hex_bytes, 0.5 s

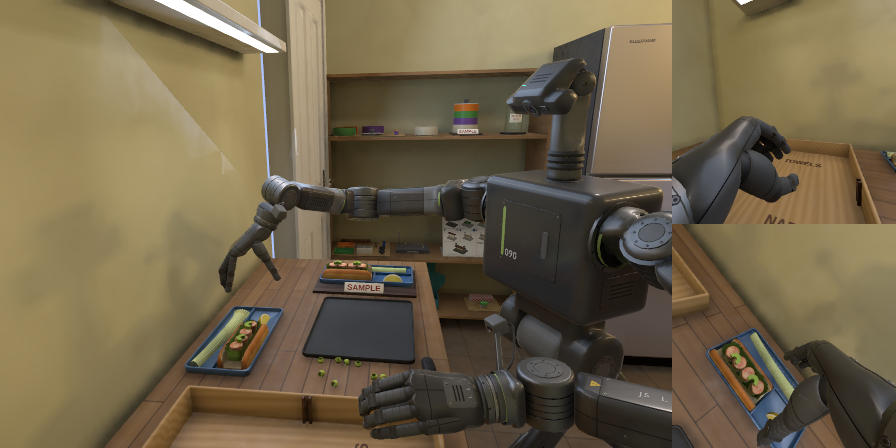R -207 385 929, 12 99 -3, -96 11 -25, 96, tips 15 -12 123, 21 104 125, 4 106 125, -12 107 122, -27 102 104. L 52 400 504, -74 57 36, 67 58 46, 29, tips 15 -25 125, 21 -69 126, 4 -69 125, -12 -70 121, -27 -72 109. Base. Camera 1404, 0 26 97, 100 2 0

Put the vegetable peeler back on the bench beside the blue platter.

80E80C8038008028000008008008008008008008008008008008008008008008007EF7F8804800800800B178008008008008008008008008008008008008008008007146AD8E5
